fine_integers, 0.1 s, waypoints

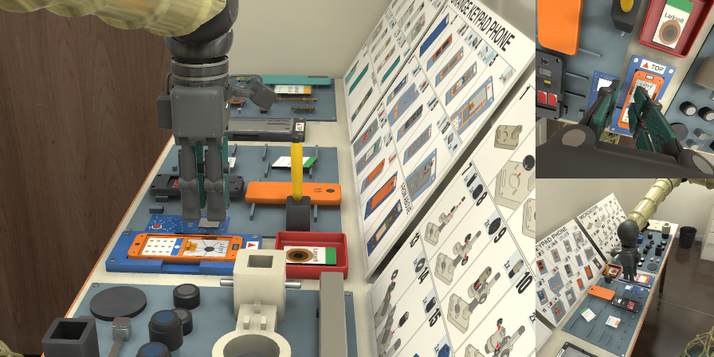R 599 -101 55, 0 -1 -100, 0 -100 1, 24. Base. Camera 726 -852 404, -7 92 -39, 100 7 0
59859,-10112,5463,31361,-21,2,2435,0,0,0

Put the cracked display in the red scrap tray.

60177,-12416,5337,31385,-112,37,2434,6,2,2
